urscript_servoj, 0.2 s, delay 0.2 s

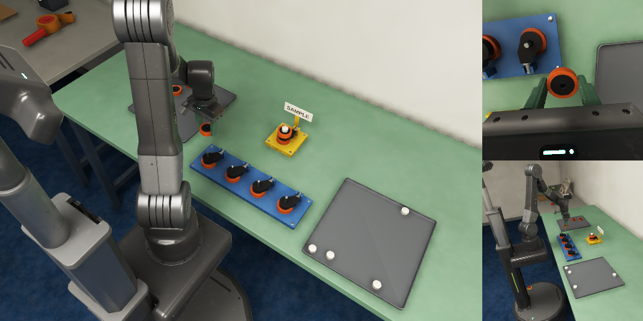R joints -33 28 108 0 44 36, 408 149 105, 1 0 -100, 5 100 0, 49. Torso joints 498. Base. Camera -233 -420 982, 52 35 -78, 57 -82 1
servoj([-0.5761, 0.4843, 1.8895, 0.0002, 0.7595, 0.6250])
rq_move(142)
set_torso([0.498])
set_base([0.000, 0.000, 0.0000])

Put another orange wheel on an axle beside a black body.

servoj([-0.5541, 0.3636, 2.0783, 0.0008, 0.6969, 0.5707])
rq_move(172)
set_base([0.000, 0.000, 0.0001])
